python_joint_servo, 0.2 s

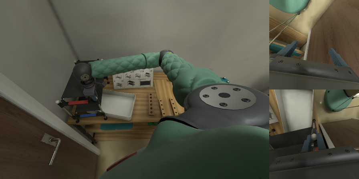R joints 63 42 -75 127 71 -98 22, 572 -92 1116, 1 0 -100, -85 53 0, 19. L joints -57 34 -15 121 -18 -34 38, 154 299 696, 49 -6 -87, 21 98 5, 110. Torso joints 900. Base. Head -38 50. Camera 114 -47 1655, 51 -40 -76, -62 -79 0
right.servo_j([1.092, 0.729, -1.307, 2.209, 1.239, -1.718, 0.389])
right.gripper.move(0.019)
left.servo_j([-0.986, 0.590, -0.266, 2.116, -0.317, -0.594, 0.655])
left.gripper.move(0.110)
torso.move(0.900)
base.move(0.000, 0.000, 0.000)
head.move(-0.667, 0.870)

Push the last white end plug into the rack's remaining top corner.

right.servo_j([1.077, 0.729, -1.319, 2.198, 1.219, -1.705, 0.381])
right.gripper.move(0.000)
left.servo_j([-0.985, 0.592, -0.266, 2.118, -0.314, -0.598, 0.655])
torso.move(0.899)
head.move(-0.664, 0.869)
